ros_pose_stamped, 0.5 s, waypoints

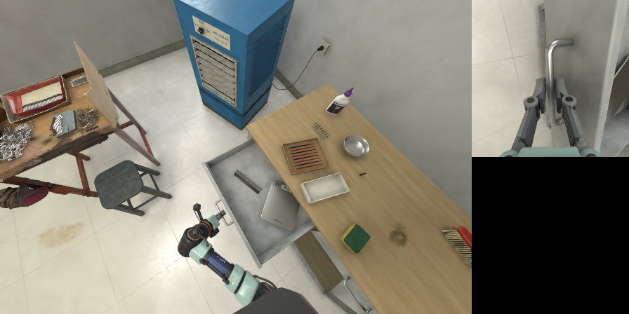R 296 33 50, 21 -52 -83, 8 -84 54, 13. Base. Camera 251 -25 868, 33 -16 -93, -43 -90 0
pose: {position: {x: 0.2962, y: 0.0328, z: 0.0500}, orientation: {x: 0.954, y: 0.066, z: 0.090, w: 0.277}}
gripper: {position: 0.0125}
base: {forward: 0.0000, left: 0.0000, turn_left: 0.000}

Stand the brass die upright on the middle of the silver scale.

pose: {position: {x: 0.2899, y: 0.0493, z: 0.0848}, orientation: {x: 0.956, y: 0.066, z: 0.091, w: 0.271}}
gripper: {position: 0.0251}
base: {forward: 0.0000, left: 0.0003, turn_left: 0.000}
